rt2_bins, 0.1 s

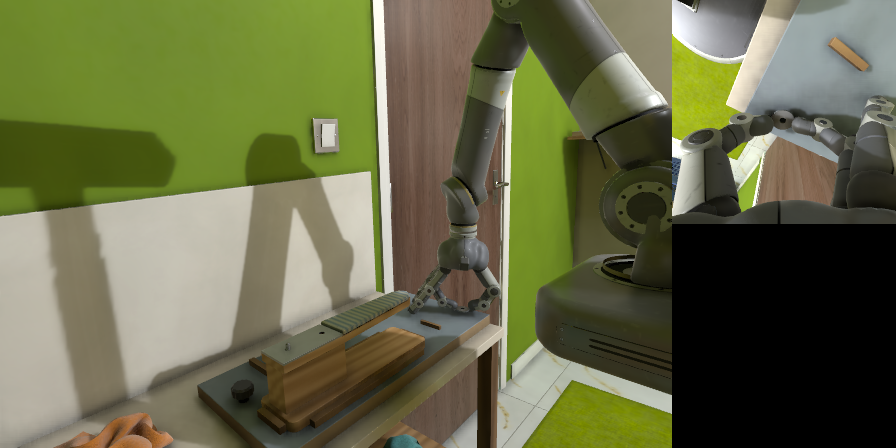R 429 -89 40, 1 0 -100, 85 53 1, 22, tips 0 -25 158, 30 111 168, 0 20 160, -30 109 169. Camera -69 685 426, 76 -62 -18, -64 -77 -6

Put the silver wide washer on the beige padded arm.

0 128 136 141 128 128 128 242 128 128 128 128 128 128 128 128 128 128 128 128
